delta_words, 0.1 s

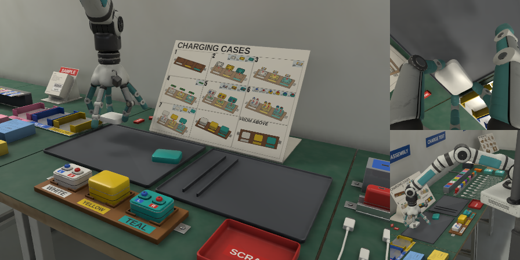R -232 301 933, 0 100 0, -86 0 52, 72, tips 0 -43 146, 102 -34 138, 26 36 146, -26 36 147, -102 -33 138. Base. Camera 370, 1 35 94, 100 -2 0

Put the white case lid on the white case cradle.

R left 4 up 14 near 46 tipaway 0 close 15t500504499i500500500m498497499r502497499l500500500 B500500500
